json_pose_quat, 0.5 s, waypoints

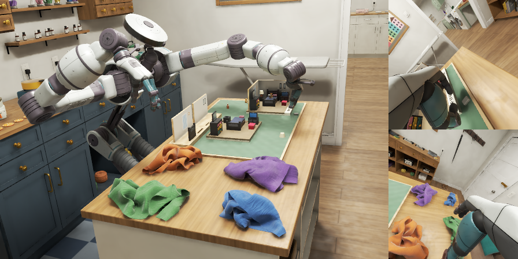R 523 -605 300, 1 0 -100, 93 -36 1, 119, tips 21 -14 152, 30 130 154, 6 130 155. L 885 233 55, -23 0 -97, 3 -100 -1, 14, tips 24 -33 133, 26 -82 135, 9 -54 93. Base. Camera 1311 -1730 670, -44 83 -34, 90 44 -7
{"right": {"position": [0.523, -0.605, 0.300], "rotation": [0.001, 0.824, 0.566, 0.005], "gripper": 0.119, "thumb": [0.021, -0.014, 0.152], "index": [0.030, 0.130, 0.154], "middle": [0.006, 0.130, 0.155]}, "left": {"position": [0.885, 0.233, 0.055], "rotation": [0.002, -0.993, -0.015, 0.114], "gripper": 0.014, "thumb": [0.024, -0.033, 0.133], "index": [0.026, -0.082, 0.135], "middle": [0.009, -0.054, 0.093]}, "base": [0.000, 0.000, 0.000]}

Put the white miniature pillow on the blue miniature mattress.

{"right": {"rotation": [0.000, 0.824, 0.566, 0.006]}, "left": {"position": [0.896, 0.223, 0.040], "rotation": [-0.016, -0.964, -0.228, 0.133], "gripper": 0.015}}
